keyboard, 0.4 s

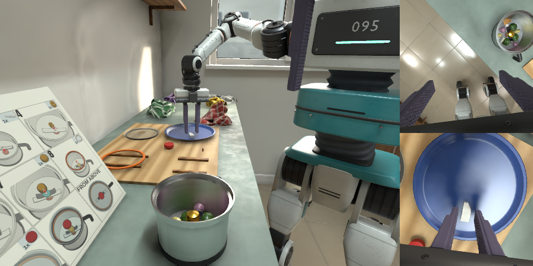R -30 290 855, 0 100 0, 98 0 18, 32. L 185 33 265, 0 100 0, -75 0 66, 128. Base. Camera 334, 0 33 94, 100 -1 0

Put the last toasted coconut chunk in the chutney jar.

R> f14 x5
